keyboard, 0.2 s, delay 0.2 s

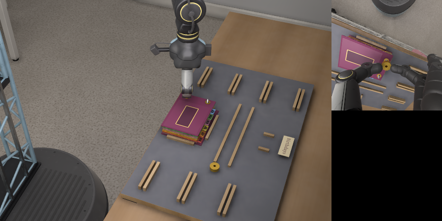R 54 911 1105, 1 100 0, 5 0 100, 18, tips 0 -23 158, 30 111 168, 0 19 160, -30 112 167. Camera 1002, -1 67 74, 100 1 0

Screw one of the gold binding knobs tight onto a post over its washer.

> s1 x15
